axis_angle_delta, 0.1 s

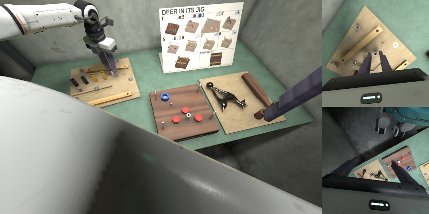R 323 -185 319, 0 0 -100, 0 100 0, 128. L 486 480 65, 0 0 -100, 5 -100 0, 30. Base. Head 25 59. Camera 131 28 535, 46 22 -86, 42 -91 0

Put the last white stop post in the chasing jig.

right position: 0.0 0.0 0.0
left position: 0.1 0.0 -1.6; rotation: 0.97 0.21 0.12 0.1
base: 0.0 0.0 0.0
